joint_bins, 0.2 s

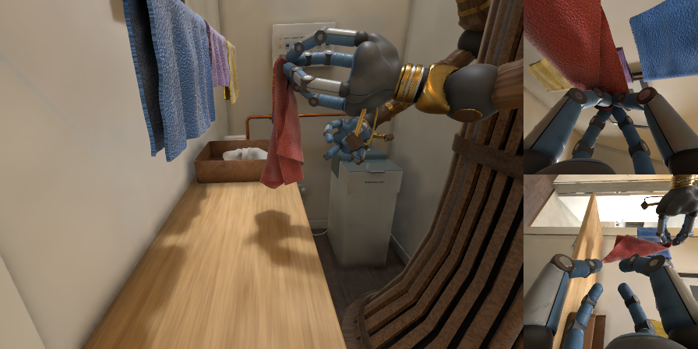R joints -18 -39 17 94 117 -61 -81, 328 -122 985, 57 82 -9, 62 -35 70, 46, tips 0 -33 179, 33 0 179, 0 33 179, -33 0 179. L joints -73 -48 19 120 66 40 -119, 483 105 1209, 89 -42 17, 45 82 -35, 6, tips 0 13 175, 12 1 174, -3 -12 175, -15 -1 176. Torso joints 666. Base. Camera 534 632 1202, 3 -93 -36, -100 -2 -3

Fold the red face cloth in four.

128 129 128 127 128 128 127 60 128 128 128 128 128 128 128 128 128 128 128 128 130 130 128 126 123 128 115 0 128 128 128 128 128 128 128 128 128 128 128 128 129 128 128 128
